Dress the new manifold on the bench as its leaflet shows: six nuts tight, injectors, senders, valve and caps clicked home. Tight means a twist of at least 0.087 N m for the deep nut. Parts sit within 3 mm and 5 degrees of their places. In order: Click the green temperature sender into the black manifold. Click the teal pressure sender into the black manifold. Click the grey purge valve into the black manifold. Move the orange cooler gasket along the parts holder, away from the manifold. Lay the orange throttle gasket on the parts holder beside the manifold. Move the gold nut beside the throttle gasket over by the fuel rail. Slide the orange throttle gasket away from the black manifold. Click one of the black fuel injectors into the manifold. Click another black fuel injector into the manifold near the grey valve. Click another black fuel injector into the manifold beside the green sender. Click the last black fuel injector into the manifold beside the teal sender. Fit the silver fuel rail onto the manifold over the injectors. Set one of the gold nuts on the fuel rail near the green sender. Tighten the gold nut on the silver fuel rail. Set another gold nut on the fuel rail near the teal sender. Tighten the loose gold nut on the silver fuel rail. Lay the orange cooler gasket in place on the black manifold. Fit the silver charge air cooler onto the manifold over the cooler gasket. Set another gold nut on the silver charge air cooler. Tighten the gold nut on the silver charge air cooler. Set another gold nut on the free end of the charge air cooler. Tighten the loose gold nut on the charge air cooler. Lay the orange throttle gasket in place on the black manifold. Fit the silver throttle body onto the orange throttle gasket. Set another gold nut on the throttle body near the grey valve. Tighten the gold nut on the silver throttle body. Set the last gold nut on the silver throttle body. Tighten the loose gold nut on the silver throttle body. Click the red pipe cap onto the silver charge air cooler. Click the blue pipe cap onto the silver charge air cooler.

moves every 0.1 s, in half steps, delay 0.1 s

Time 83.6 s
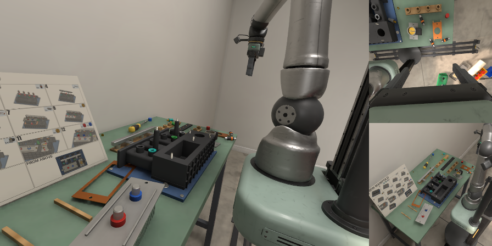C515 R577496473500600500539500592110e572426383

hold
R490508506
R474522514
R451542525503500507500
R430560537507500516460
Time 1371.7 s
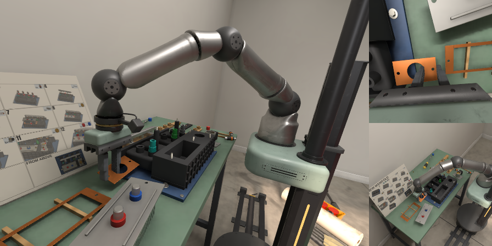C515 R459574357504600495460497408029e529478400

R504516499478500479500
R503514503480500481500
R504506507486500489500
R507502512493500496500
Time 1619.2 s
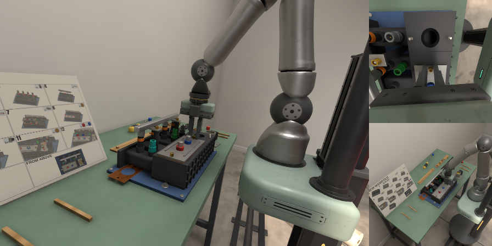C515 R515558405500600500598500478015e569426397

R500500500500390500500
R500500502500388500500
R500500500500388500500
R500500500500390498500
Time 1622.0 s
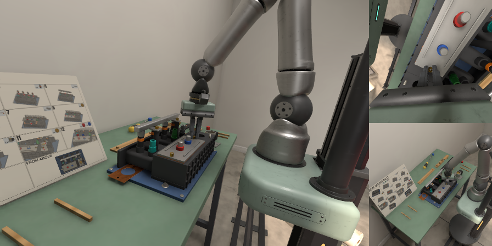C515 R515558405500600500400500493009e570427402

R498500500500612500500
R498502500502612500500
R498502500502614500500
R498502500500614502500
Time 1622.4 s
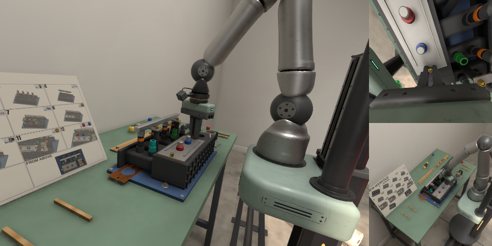C515 R515558405500600500429500571009e569427400

R498502500500614502500
R498502500500614500500
R498502500500614500500
R498502500500612500500
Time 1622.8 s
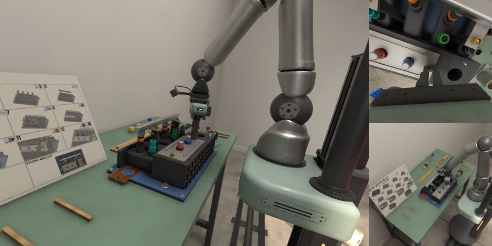C515 R515558405500600500508500600009e569426399

R498502500500612502500
R498502500500614502500
R498502500500614500500
R498502500500614500500
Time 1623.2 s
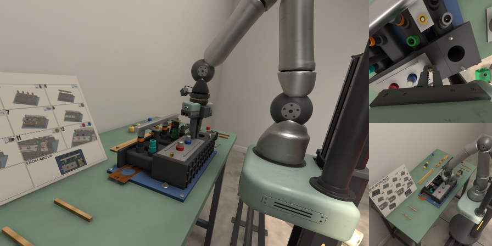C515 R515558405500600500581500559009e569426398

R498502500500612500500
R500502500500612500500
R500502500500614500500
R500502500500614500500
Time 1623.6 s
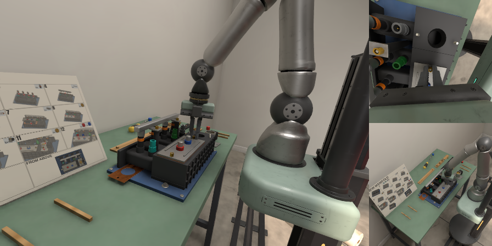C515 R515558405500600500597500478009e568426397

R500502500500614500500
R500502500500614500500
R500502500502610500500
R500502500502594500500
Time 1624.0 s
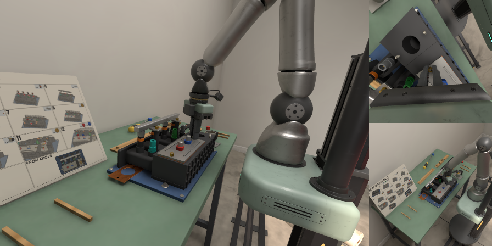C515 R515558405500600500546500411009e568426396

R500502500500574500510
R500502500500542500506
R500500500500508500500
R500500500500464500500
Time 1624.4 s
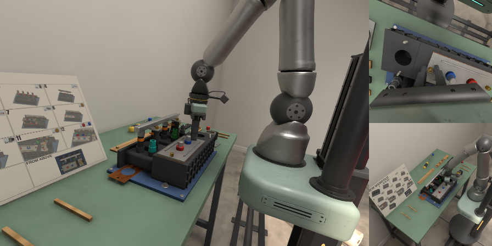C515 R515558405500600500504500400015e568426395

R500500500500426500500
R500500500500404500500
R500500500500394500500
R500500500500390500500
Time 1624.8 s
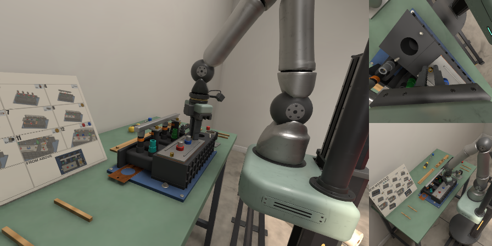C515 R515558405500600500557500418015e568426396

R500500500500388500500
R500500500500388500500
R500500500500390500500
R500500500500390500500
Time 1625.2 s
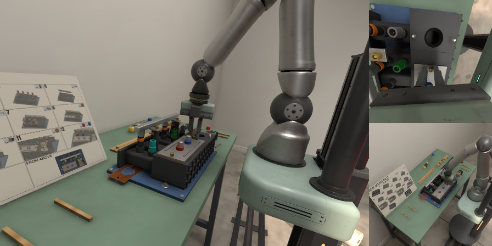C515 R515558405500600500599500488015e568426396

R500500500500388500500e501500513
R500500500500388500500
R500500500500390498500
R500500500500390498500
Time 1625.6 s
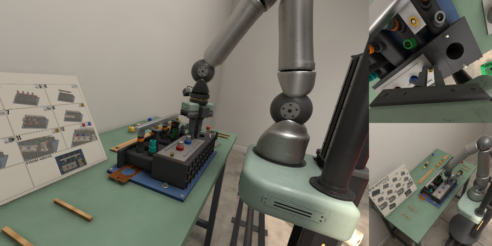C515 R515558405500600500575500566015e569426398

R500500500500388500500
R500500500500388500500
R500500500500390500500
R500500500500390500500
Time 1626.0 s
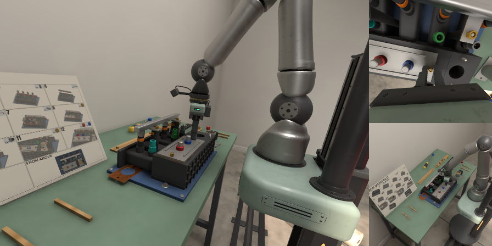C515 R515558405500600500501500600015e569426399

R500500500500388500500
R500500500500388500500
R500500500500388500500
R500500500500390500500
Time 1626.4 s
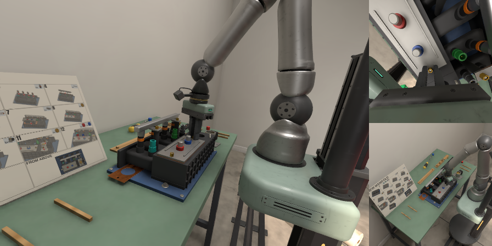C515 R515558405500600500426500567015e569427400

R500500500500390500500
R500500500500388500500
R500500500502392500500
R500500500500408500500
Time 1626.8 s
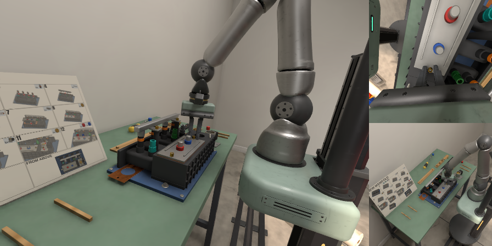C515 R515558405500600500401500489015e569427402

R500500500500428500485
R500500500500458500500
hold
hold
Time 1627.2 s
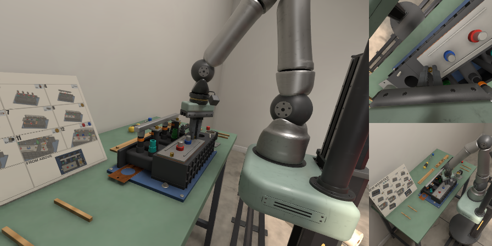C515 R515558405500600500415500447009e569427403

hold
hold
R500500500500538500500
R500500500500576500500
R500500500500598500500
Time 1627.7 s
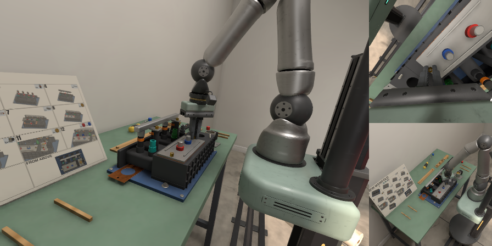C515 R515558405500600500406500465009e569427403

R498500500500606500500
R498500500500610500500
R498500500500612500500
R498500500500612500500
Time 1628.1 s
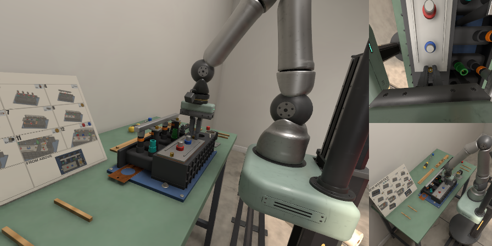C515 R515558405500600500410500543009e569427401

R498500500500610500500
R498500500500610500500
R498500500500612500500
R498500500502612500500
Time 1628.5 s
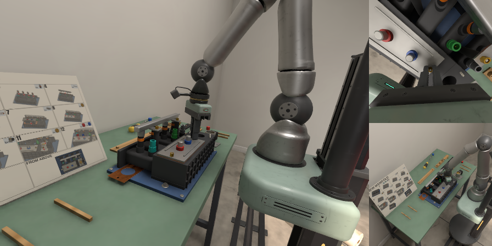C515 R515558405500600500472500596009e568427400

R498500500502610500500
R498500500500610502500
R498500500500612502500
R498500500500612500500
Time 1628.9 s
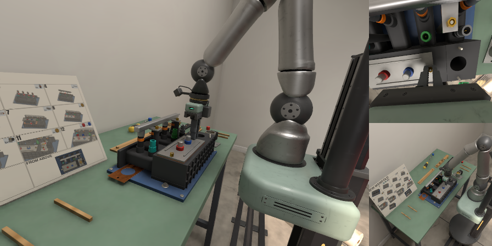C515 R515558405500600500553500585009e568426398

R498500500500610500500
R498502500500610502500
R500502500500612502500
R500502500500612500500
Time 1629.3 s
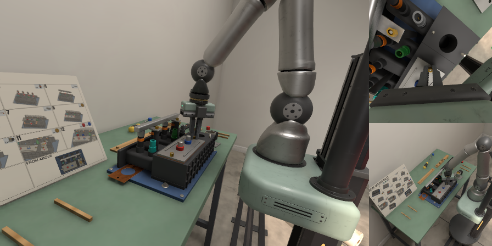C515 R515558405500600500599500517009e568426397

R500502500500610500500
R498502500500610500500
R498502500500612500500
R500502500500612500500
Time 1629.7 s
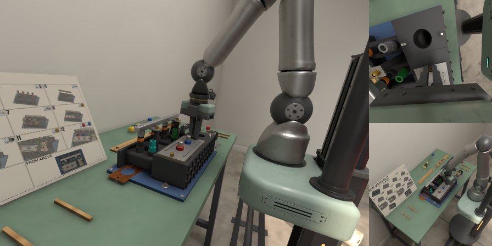C515 R515558405500600500578500438009e568426396

R500502500500608500500
R500502500500592500500
R500502500500572500510
R500502500500542500506
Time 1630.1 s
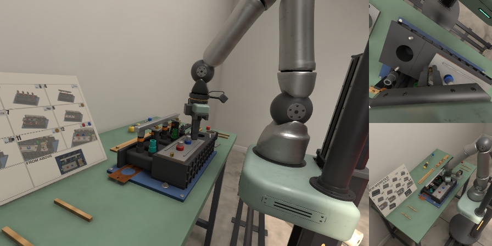C515 R515558405500600500515500401009e568426395

hold
R500500500
R500500500500492500500
R500500500500460500500
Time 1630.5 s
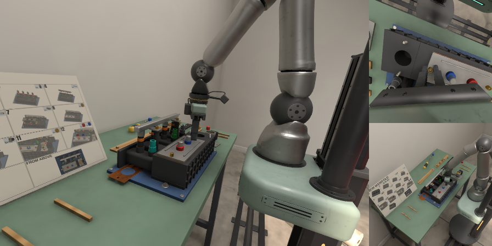C515 R515558405500600500504500400015e568426395

R500500500500424500500
R500500500500400500500
R500500500500388500500e504500511
R500500500500384500500
